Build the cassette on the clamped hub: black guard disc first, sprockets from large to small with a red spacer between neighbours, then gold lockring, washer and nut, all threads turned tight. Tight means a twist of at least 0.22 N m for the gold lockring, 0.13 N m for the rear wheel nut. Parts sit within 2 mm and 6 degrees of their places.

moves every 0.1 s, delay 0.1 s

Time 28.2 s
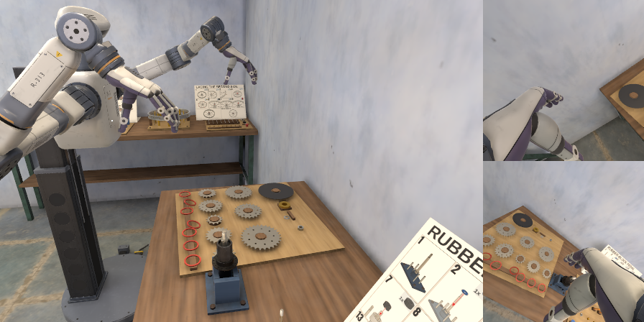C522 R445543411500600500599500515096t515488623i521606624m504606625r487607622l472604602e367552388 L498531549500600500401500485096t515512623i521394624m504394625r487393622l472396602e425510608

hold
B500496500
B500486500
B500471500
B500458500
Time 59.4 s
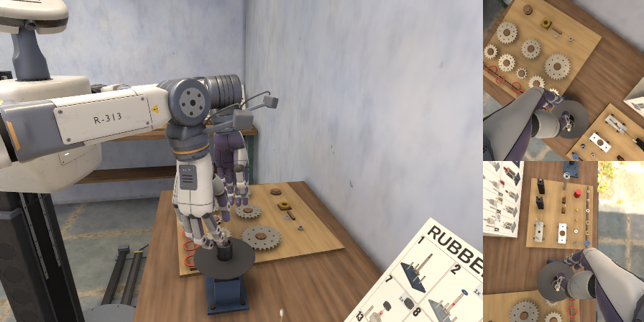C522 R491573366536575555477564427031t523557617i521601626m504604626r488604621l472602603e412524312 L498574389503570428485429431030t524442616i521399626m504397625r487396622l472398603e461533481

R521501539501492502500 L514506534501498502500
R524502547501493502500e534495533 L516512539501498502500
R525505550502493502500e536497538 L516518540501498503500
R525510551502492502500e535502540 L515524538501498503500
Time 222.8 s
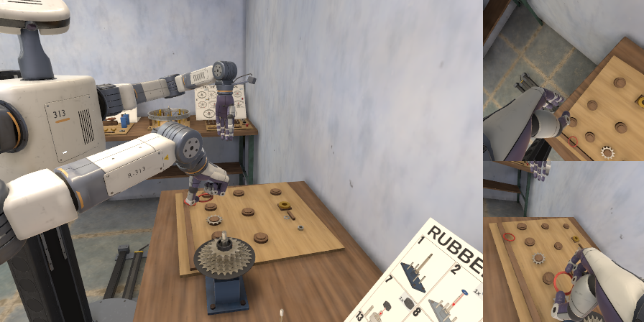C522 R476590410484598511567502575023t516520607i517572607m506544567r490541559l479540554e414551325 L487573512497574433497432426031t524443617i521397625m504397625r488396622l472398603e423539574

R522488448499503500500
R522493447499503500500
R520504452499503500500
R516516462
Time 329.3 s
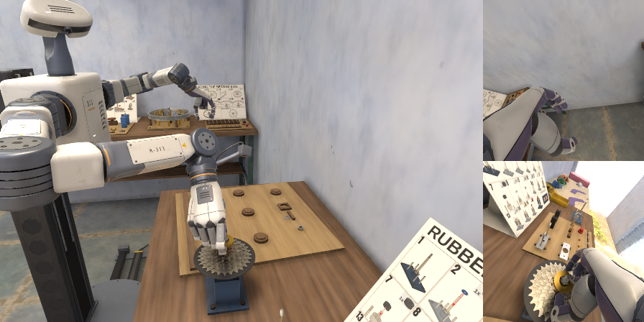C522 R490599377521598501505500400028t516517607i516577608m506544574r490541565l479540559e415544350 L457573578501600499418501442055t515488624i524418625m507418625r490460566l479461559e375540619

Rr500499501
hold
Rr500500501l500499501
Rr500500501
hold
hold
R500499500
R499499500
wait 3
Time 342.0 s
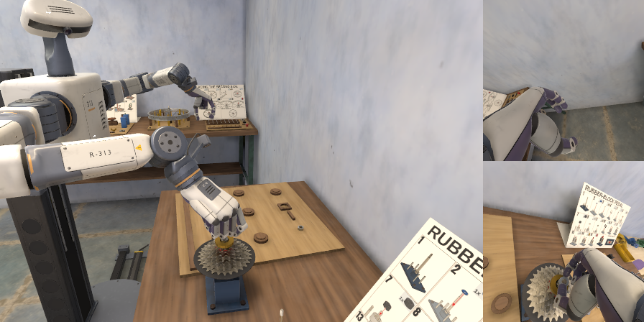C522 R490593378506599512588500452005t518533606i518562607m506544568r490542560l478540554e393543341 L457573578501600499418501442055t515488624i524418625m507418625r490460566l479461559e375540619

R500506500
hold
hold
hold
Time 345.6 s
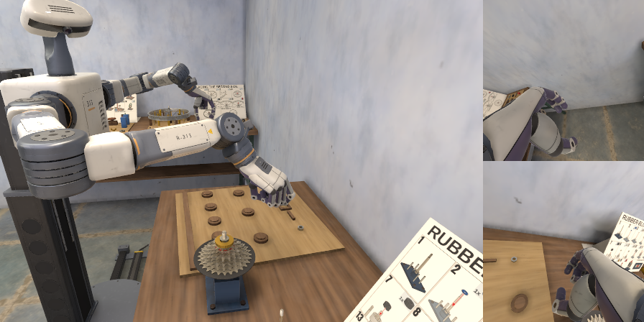C522 R519593409506598517593501462015t517526606i517569608m506543574r490540566l479539560e427544359 L457573578501600499418501442055t515488624i524418625m507418625r490460566l479461559e375540619

R530533534501497499500
R530535533501497499500
R530536532501497499500
R529536531501497499500
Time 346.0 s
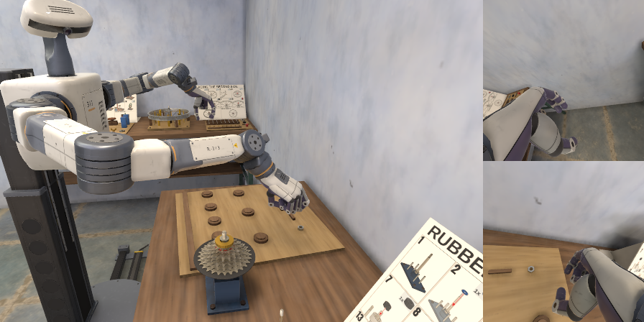C522 R532606422505598518594501466015t517526606i517569608m506543574r490540566l479539560e439549372 L457573578501600499418501442055t515488624i524418625m507418625r490460566l479461559e375540619

R524534527501497499500
R520531522501497499500e512515531
R514525514e509511524
R510520509
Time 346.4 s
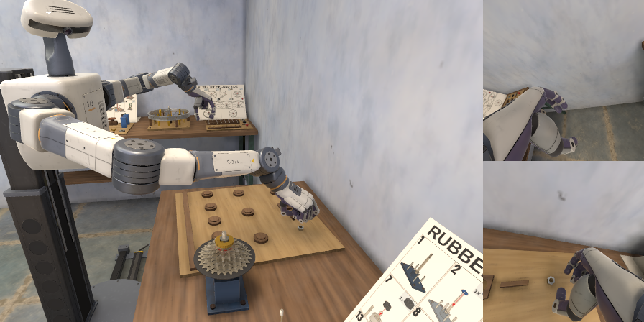C522 R542620433505598520596501471015t517526606i517569608m506543574r490540566l479539560e447557386 L457573578501600499418501442055t515488624i524418625m507418625r490460566l479461559e375540619

R505512505500500499500
hold
hold
hold
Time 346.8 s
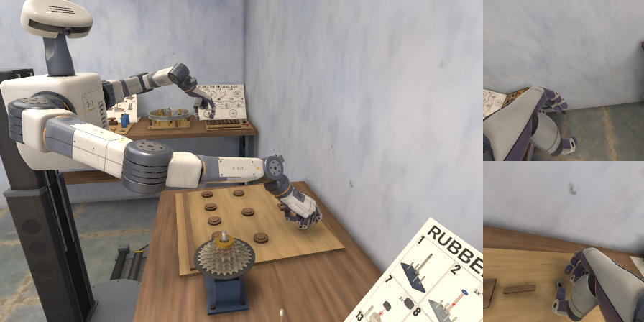C522 R545625436505598520596501471015t517526606i517569608m506543574r490540566l479539560e449559391 L457573578501600499418501442055t515488624i524418625m507418625r490460566l479461559e375540619

R500509499
R500518499500500499500
R500520500
R500513500
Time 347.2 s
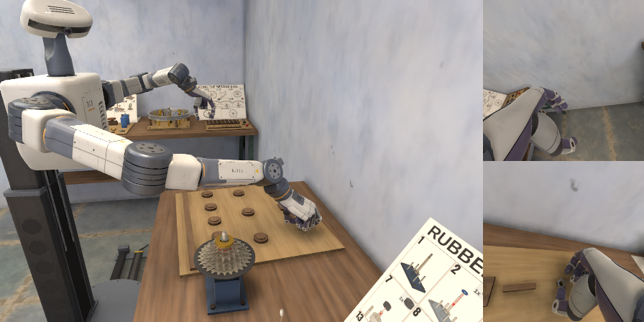C522 R545628436506598520596500471015t517526606i517569608m506543574r490540566l479539560e448561392 L457573578501600499418501442055t515488624i524418625m507418625r490460566l479461559e375540619

hold
hold
Rt500499501
hold
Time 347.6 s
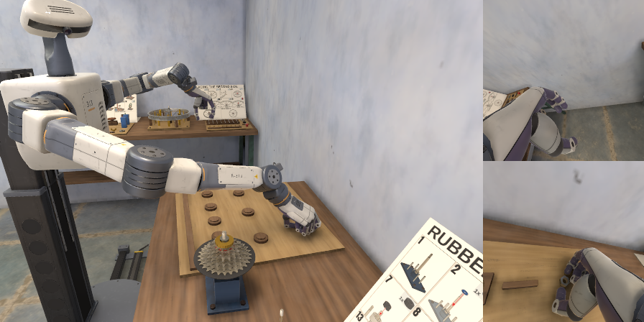C522 R545631436506598520596500471015t517526606i517569607m506543574r490540566l479539560e448563393 L457573578501600499418501442055t515488624i524418625m507418625r490460566l479461559e375540619

hold
Rt500504501i501490501
hold
Ri501495500
Rt500503500i500497500
hold
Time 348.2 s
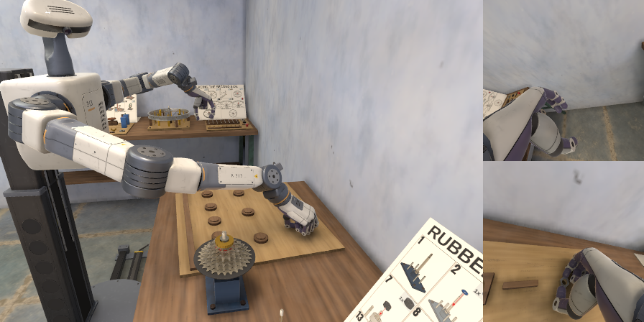C522 R545631436506598520596500471008t517529607i518560608m506543574r490540566l479539560e448563393 L457573578501600499418501442055t515488624i524418625m507418625r490460566l479461559e375540619

Rt500502500i500498500
Rt500500499i500498499
R500502499t500503498i501495497m500500498r500501498l500500498
Rt501507497i502492496m500500497r500500497
Rt501508497i502491496m500500497l501500497
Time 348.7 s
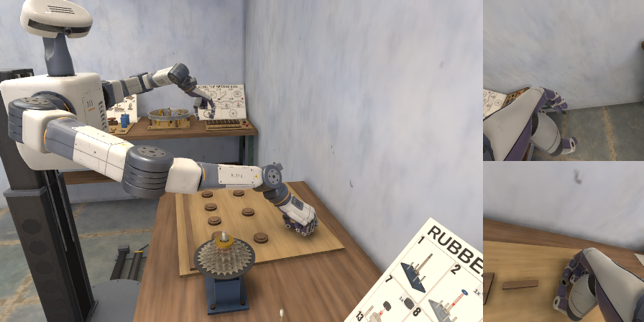C522 R545631436506598520596500471006t518530606i518560608m506543574r490540565l479539559e448563393 L457573578501600499418501442055t515488624i524418625m507418625r490460566l479461559e375540619

Rt501508497i502490496m500500497r500500497l501500497
Rt500508496m500500497r500500497
Rm500500497l500500498
R501500500m500500497r500500497l500500498
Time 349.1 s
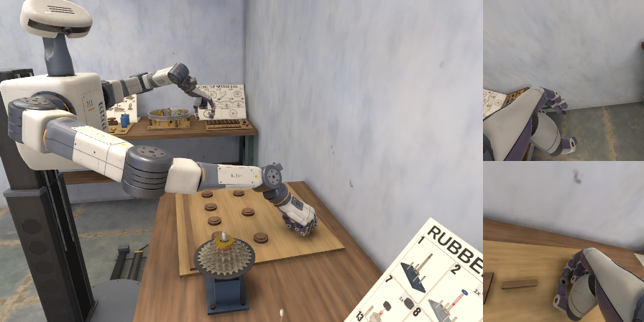C522 R545631435506598520596500471005t519532606i519559608m506544570r490540562l479539556e448563392 L457573578501600499418501442055t515488624i524418625m507418625r490460566l479461559e375540619

R501498500t500507496m500500497l500500498
R501496500t500506497i501491496m500500497r500501497l500501498
R500490500t499503498i500493497m500500497l500501498
R500483500t499501499i499496498m500501498
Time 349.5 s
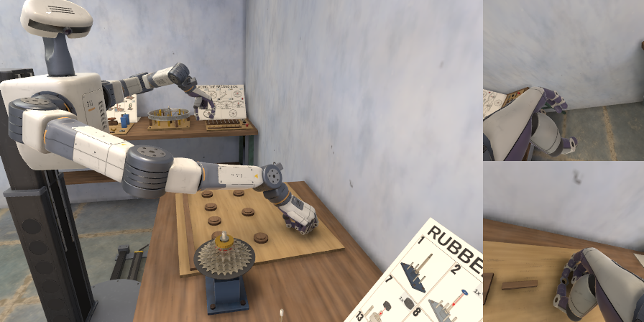C522 R545631436506598520596500471004t519532606i519560609m506544566r490540559l479539553e448562392 L457573578501600499418501442055t515488624i524418625m507418625r490460566l479461559e375540619

R500483500i500496498m500501500r499502500l500501500
Rt500500499m500500502r500501501
Rm500500503r500501502l500500502
Rr500500502
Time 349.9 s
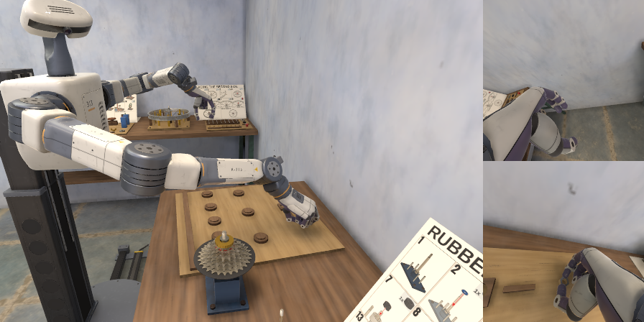C522 R545625435506598520596500471005t518532607i518560609m506544565r490542558l478541553e448560391 L457573578501600499418501442055t515488624i524418625m507418625r490460566l479461559e375540619

hold
R499499499500499500500t499502499
R495495495500493500500i500496498
R491490490500486500500m500500499r500500499l501500499e494491480
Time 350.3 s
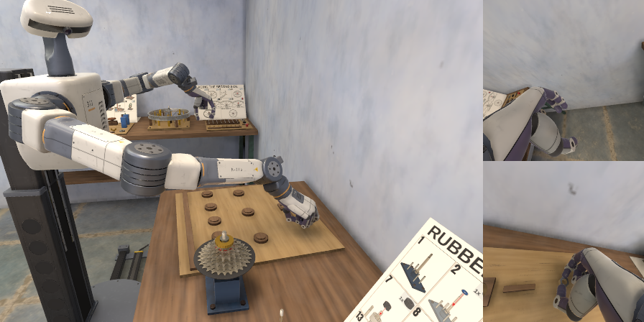C522 R544625435506598520596500473005t518531606i518559609m506544567r490542560l478540554e448560391 L457573578501600499418501442055t515488624i524418625m507418625r490460566l479461559e375540619

R487485484500481500500t500502499
R484482481500480500500
R480480477500480500500
R478478476500480500500i501495497
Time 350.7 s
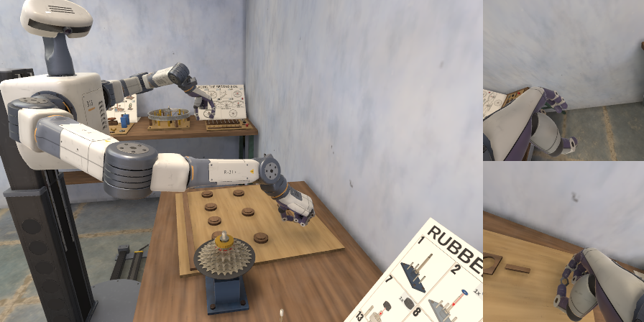C522 R539619429501598520600500497005t518532607i518560609m506544566r490542559l479540553e444556381 L457573578501600499418501442055t515488624i524418625m507418625r490460566l479461559e375540619

R478477475500480500500
R477476475500480500500t500503498i501494497m500500499r500501499l500501499
R477476475500480500500m500500498r500501498
R477477475500480500500t500504498l500501498
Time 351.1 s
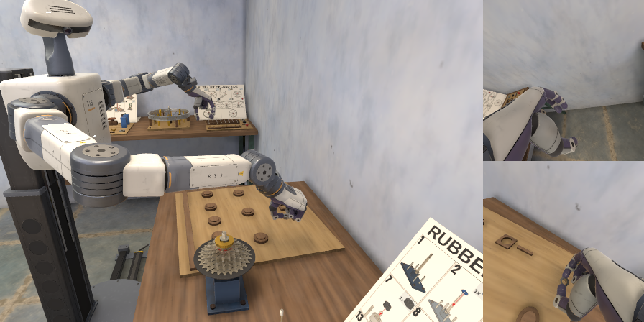C522 R529610419496598519597499524005t518532607i518559608m507544566r490542558l479541553e436553368 L457573578501600499418501442055t515488624i524418625m507418625r490460566l479461559e375540619

R477478476500480501500i502493497m500501498r500501498
R477477476500480501500
R478477476500480501500
R478477475500480500500
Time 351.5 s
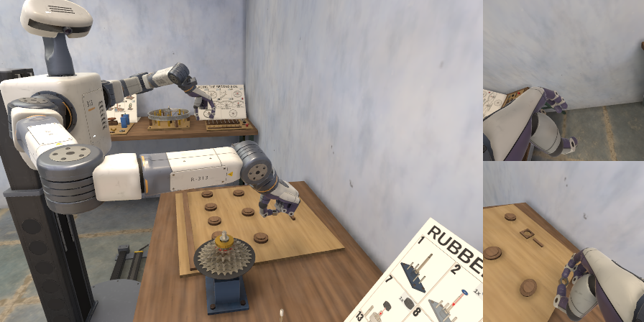C522 R520601410491598517587499549005t518532607i519559609m506545563r490543556l478542551e428552360 L457573578501600499418501442055t515488624i524418625m507418625r490460566l479461559e375540619

R477477475500480500500t500503498i500494497m500500499e489491489
R477477475500480501500
R477478475499480501500t500502498
R477479474499480501500i501495497m500500501
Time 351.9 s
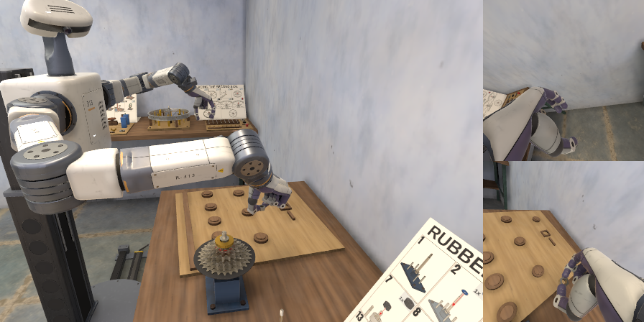C522 R510592400487598514570499571006t518532607i518559609m507545563r490543556l478542551e423549356 L457573578501600499418501442055t515488624i524418625m507418625r490460566l479461559e375540619

R476481474500480500500i501495497r500500501l500500501
R475484472500480501500m500499502
R474488471500480501500
R474493471499480501500t499503498i501493496m500499500r499500500
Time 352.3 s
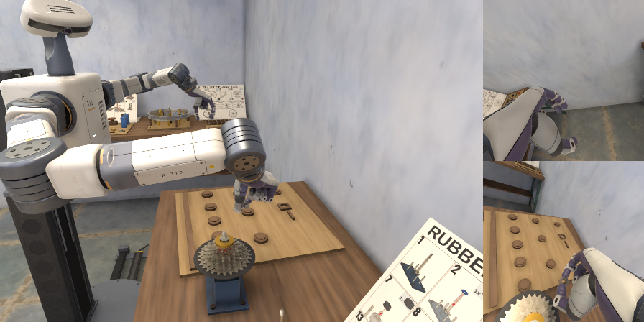C522 R500584390484598510548499588005t518532607i518560609m506545564r490543557l478542552e420547353 L457573578501600499418501442055t515488624i524418625m507418625r490460566l479461559e375540619

R476499474499480501500t499504498m500500499r499500499l500500499
R480505478499480501500
R486510485500480501500m500501499
R491513491500480501500
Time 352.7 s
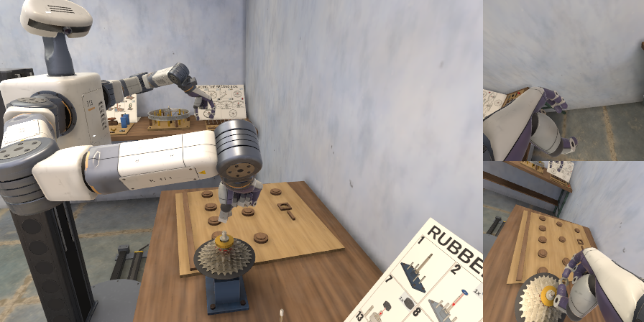C522 R491584380482598504523500597005t518532607i518560608m507544563r490543556l478542551e418546352 L457573578501600499418501442055t515488624i524418625m507418625r490460566l479461559e375540619

R496513496499480501500t500503498
R499511499499482500500t500501499i501495498e515500511
R500506501499488500500i501496498m500499502r500500501l501499501e511499508
R500502500t499500499m500499503r500499502l501499502e503497503
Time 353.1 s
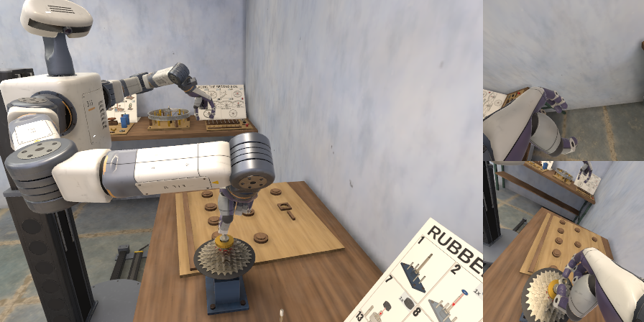C522 R489589378481598499497500600006t518532607i518559609m506545563r489543556l478542551e422548355 L457573578501600499418501442055t515488624i524418625m507418625r490460566l479461559e375540619

Rm500499504r500499503l501499503e501499501
hold
Rt500502499i500496498
Rt500503499i500495498
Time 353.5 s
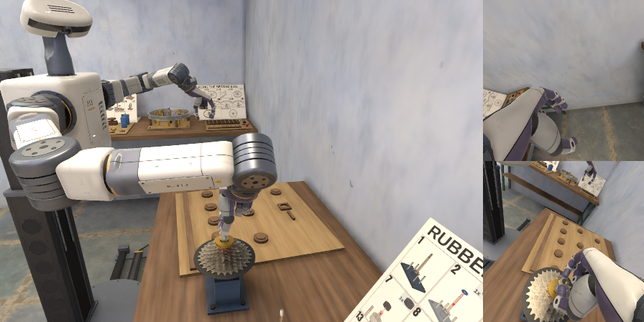C522 R489589378481598498495501600006t517531606i519559608m506544567r490542559l478540554e424547356 L457573578501600499418501442055t515488624i524418625m507418625r490460566l479461559e375540619

R500501499m500500499r500500499l500500499
R501504498501500500500i501495497m500500498
R501505497
Rt500501498i501495497
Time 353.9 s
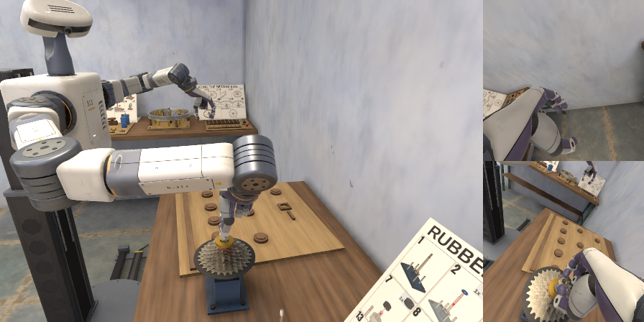C522 R489590378481598499495500600005t518532607i518559609m507544566r490542559l478540553e424547356 L457573578501600499418501442055t515488624i524418625m507418625r490460566l479461559e375540619

Rt500501499m500500501
hold
hold
R500500500501500501500t500502499
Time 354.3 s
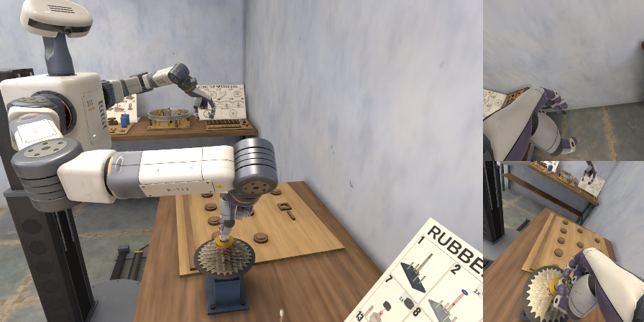C522 R489590378481598499495500600005t518531607i518559608m507544566r490542559l478540553e424548356 L457573578501600499418501442055t515488624i524418625m507418625r490460566l479461559e375540619

hold
R500501500501500501500m500500499
R500502500
R500503500
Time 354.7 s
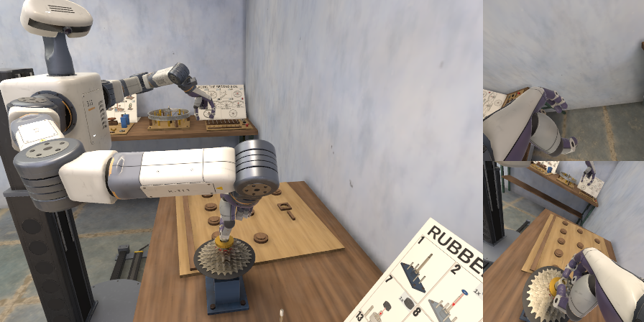C522 R489591378480598500495499600005t518532607i518559608m507544566r490542559l478540553e424548357 L457573578501600499418501442055t515488624i524418625m507418625r490460566l479461559e375540619

R500504501
R500505500
R500506500
R500506500
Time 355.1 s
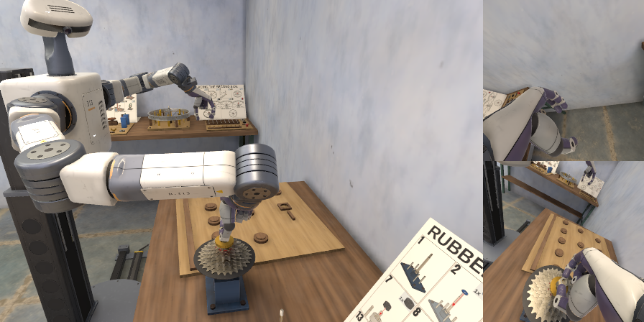C522 R489592378480598500495499600005t518532607i518559608m507544565r490542559l478540553e424549357 L457573578501600499418501442055t515488624i524418625m507418625r490460566l479461559e375540619

R500507500t499501499m500500501r500500501l501500501
R500505500
R500504500
hold
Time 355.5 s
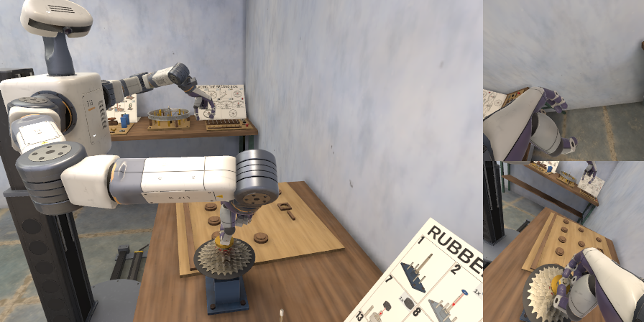C522 R489595378480598500495499600005t518532607i518559608m507544566r490542559l479540554e424550357 L457573578501600499418501442055t515488624i524418625m507418625r490460566l479461559e375540619

hold
hold
R500500499500508500500
R500500499500518500500
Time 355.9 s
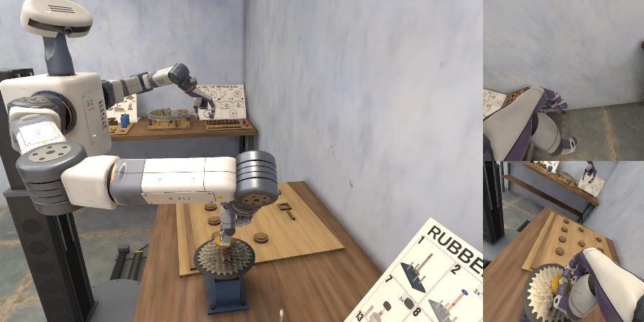C522 R489595378480598500495499600005t518531607i518559608m507544566r490542560l479540554e424550357 L457573578501600499418501442055t515488624i524418625m507418625r490460566l479461559e375540619

R500499499500534500500
R500500498500547500500t500503498m500500499r500500499l500501499
R500499498500556500500t500504498i501494497m500501498r500501498l500501498
R499499498500557500500i501493497r500501497
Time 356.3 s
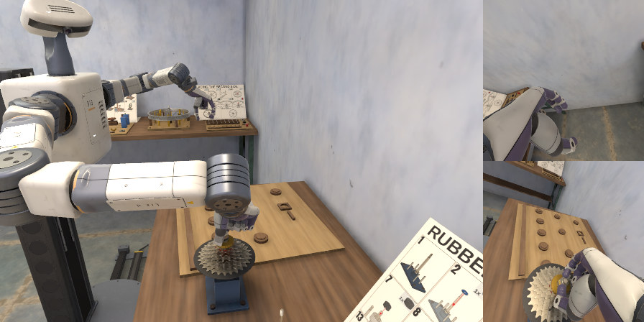C522 R490595378482598509544500590005t518532607i518560608m507544566r490542559l478541554e413550349 L457573578501600499418501442055t515488624i524418625m507418625r490460566l479461559e375540619

R499499498500554500500t500505497i501492496m500501498l500501498
R499500499501549500500i502491495
R499500499501546499500
R499500499500543499500m500500499r500501499
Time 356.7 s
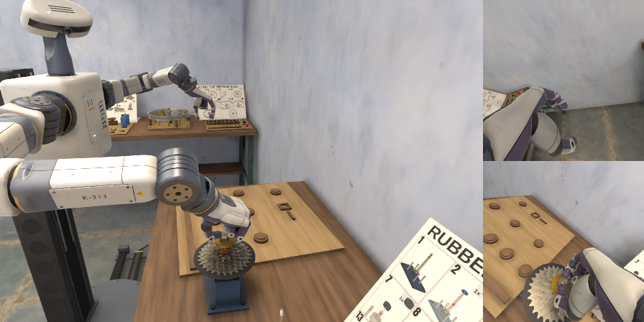C522 R490595378492598519592500539005t517532606i518560609m507545564r490543557l478542551e394546341 L457573578501600499418501442055t515488624i524418625m507418625r490460566l479461559e375540619

R499500499500542500500i501492496
R499500500500541501500
R499500500500542501500
R499500500499544500500t500504498
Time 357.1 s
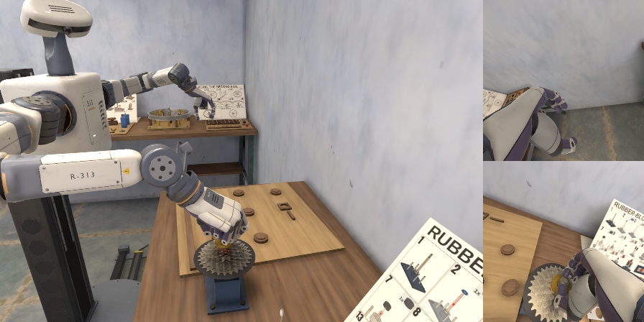C522 R490595378503598521599501483005t518532606i518560609m507545563r490543556l478542551e387544340 L457573578501600499418501442055t515488624i524418625m507418625r490460566l479461559e375540619

R499500500499549500500
R499500500499553500500e534507509
R499500500500556500500
R499500500499558501500
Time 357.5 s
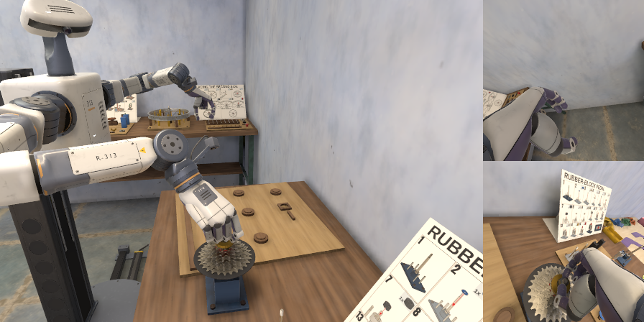C522 R490595377515598514566500425005t518532607i518560609m507545563r490543556l478542551e395546341 L457573578501600499418501442055t515488624i524418625m507418625r490460566l479461559e375540619

R499500500500558501500
R499500500499554501500t500504497i501493496e549510528
R500500500499535501500t500503498
R500500500499515502500i501494497
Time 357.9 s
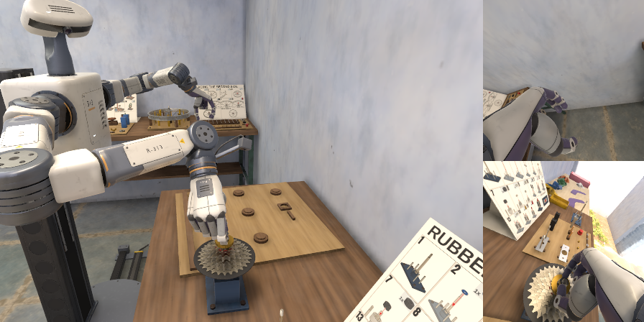C522 R490595377521598500498500400006t518532607i518559609m507545563r490543556l478542551e414550350 L457573578501600499418501442055t515488624i524418625m507418625r490460566l479461559e375540619

R500500499500504501500
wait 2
Rt500502499i501497498
Rt501500500i500499500
Rt500498500i500502500
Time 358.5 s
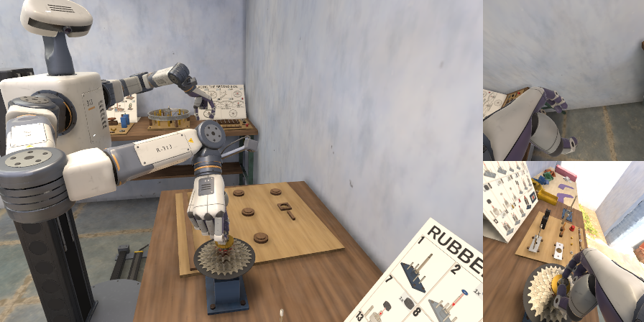C522 R490595377520598498491500400006t517531607i518559609m507545563r490543556l478542551e418551352 L457573578501600499418501442055t515488624i524418625m507418625r490460566l479461559e375540619

R500500499t500495501i499505500
Rt499492499i499510499m500499503r500499502l500499501
Rt499492499i499508499m500499507r500498506l501498505
Rt500498499i500504499m500498507r500499504l500499503
Rt500502500m500499507r500497504l501498505
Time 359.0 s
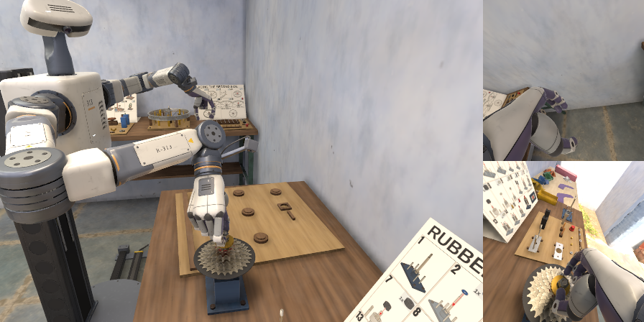C522 R490595377520598498491500400017t517524607i517568608m507544566r490542558l478541553e418550352 L457573578501600499418501442055t515488624i524418625m507418625r490460566l479461559e375540619

R500500501500500503500m500500505r500498504l501499504
R501499500501500509500r500499504l501499504
R502496500502499513500r500501503e513490508
R502490500502499515500r500500502l500500501e515478509
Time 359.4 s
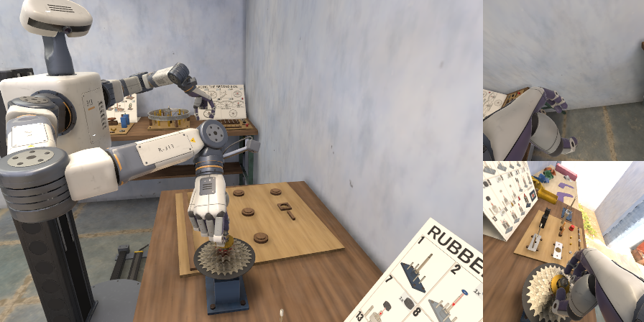C522 R490595377515599499491500400015t517526607i517568608m507543573r490540564l479539558e419550353 L457573578501600499418501442055t515488624i524418625m507418625r490460566l479461559e375540619

R501488500501500511500m500500501l500500501e512475507
R500491499500500506500
hold
hold
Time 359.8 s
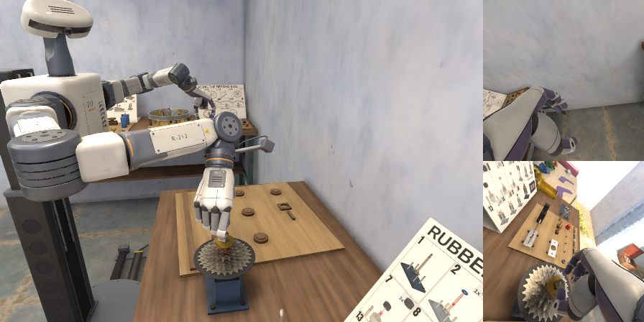C522 R490591377500600501491501400015t517526607i517568608m507543574r490540566l479539560e423543356 L457573578501600499418501442055t515488624i524418625m507418625r490460566l479461559e375540619

hold
hold
R500500501t501497504i499503506
Rt501488513i497515515
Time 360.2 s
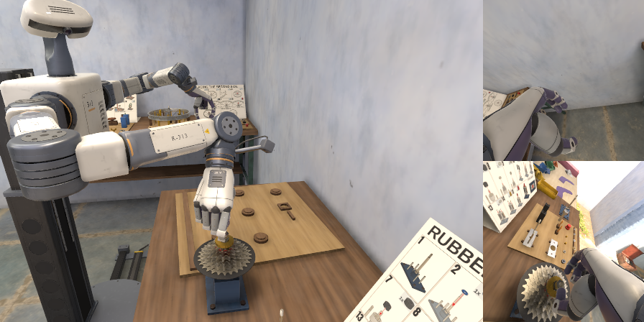C522 R490591377500600501492501400015t517526607i517568608m507544574r490540566l479539560e423543356 L457573578501600499418501442055t515488624i524418625m507418625r490460566l479461559e375540619

Rt500475517i497529516
Rt499468512i499532509
Rt499475505
Rt498486500i501509499
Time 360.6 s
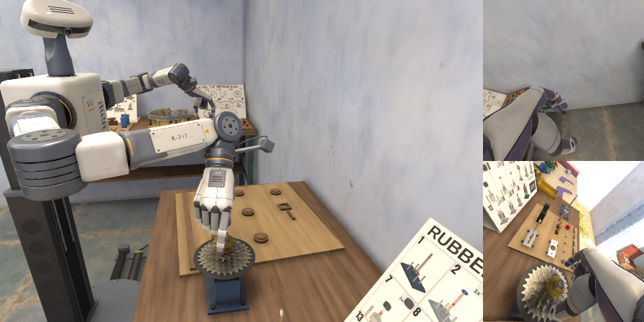C522 R490591377500600501492501400060t517498624i514601625m507544574r490540566l479539560e423543356 L457573578501600499418501442055t515488624i524418625m507418625r490460566l479461559e375540619

Rt498494499
hold
R500500500500499500500t499507501i500495502
R500500500500489500500t500511501i500489502
R500500500500476500500t500514501i500489502
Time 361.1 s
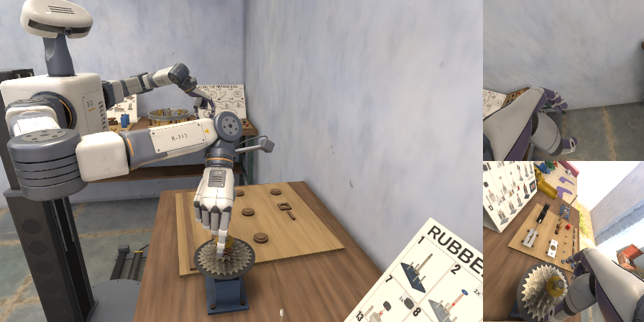C522 R490591377500600501492501400070t515490624i515605624m507544574r490540566l479539560e423543356 L457573578501600499418501442055t515488624i524418625m507418625r490460566l479461559e375540619

R500500500500460500500t500512500i500488500
R500499500501449499500t500511500i500490500
R500499500501443499500t500512500i500491500
R500500500500442499500t500513500i500489500
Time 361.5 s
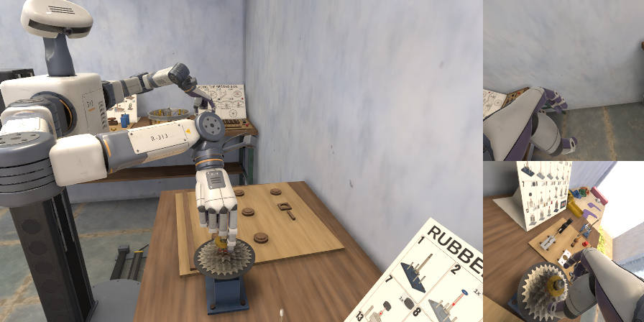C522 R490592377499600501540501408046t515506625i515589626m507544574r490540566l479539560e414543349 L457573578501600499418501442055t515488624i524418625m507418625r490460566l479461559e375540619

R500500501500442499500t500511500i500490500
R500500501501442499500t500509500i500490500
R501499500501445499500t500508500i500488500
R500500500501449499500t500498500i500497500
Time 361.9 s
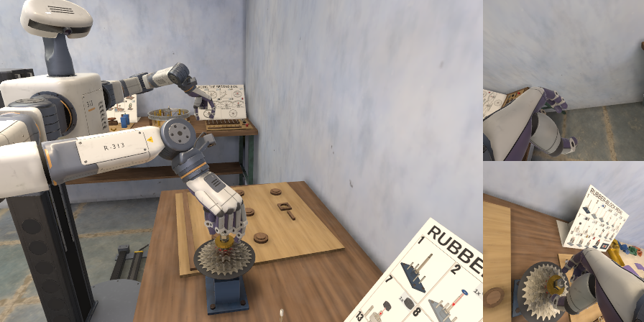C522 R490591377499600500593501464026t515519625i515577626m507544574r490540566l479539560e396543342 L457573578501600499418501442055t515488624i524418625m507418625r490460566l479461559e375540619

R500500500501453499500t501504499i501492499m500500499r500500499l500500499
R501500500501455499500t500504500i500496500m499500500r500501500l501500500
R501500500501455499500t500504500e506498500
R500500500501453499500t499503500r500500501
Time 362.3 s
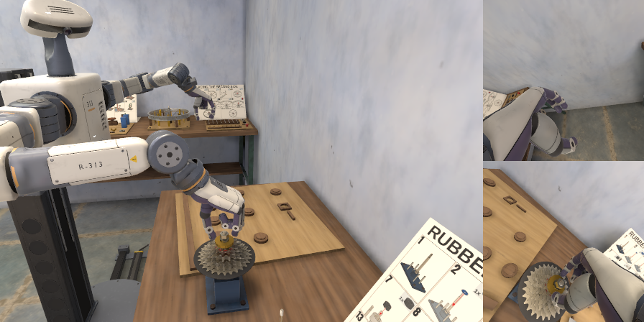C522 R490591377499600499596501530018t515523624i516568625m506543574r490540565l479539559e391543340 L457573578501600499418501442055t515488624i524418625m507418625r490460566l479461559e375540619

R500499500501452499500t500506499i500493498m500500499r500500499l500500499
R500500501501449500500t500502500i500499499m501500500r500499500l499500500e532502510
R500500501501445500500
R500500501500442500500m500500501r500500501
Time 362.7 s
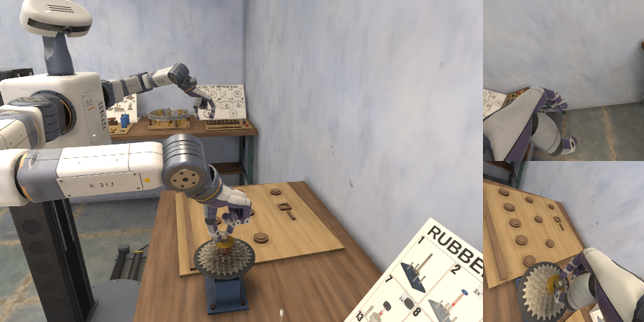C522 R490591377500600500557500582010t515529624i515564625m506543573r490540565l479539559e399543343 L457573578501600499418501442055t515488624i524418625m507418625r490460566l479461559e375540619

R499501501500441500500t500499500e550500526
R499500500500441500500l501500500
R499499499500441500500
R499500500500453500500
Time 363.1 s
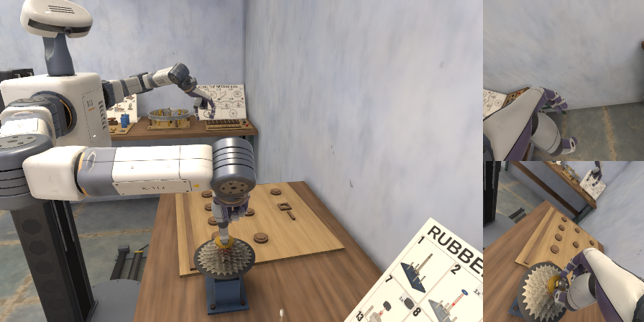C522 R490591378500600501482499598013t515527624i515566625m506543574r490540566l478539560e418544352 L457573578501600499418501442055t515488624i524418625m507418625r490460566l479461559e375540619

R500501500499474501500
hold
R499500499
hold
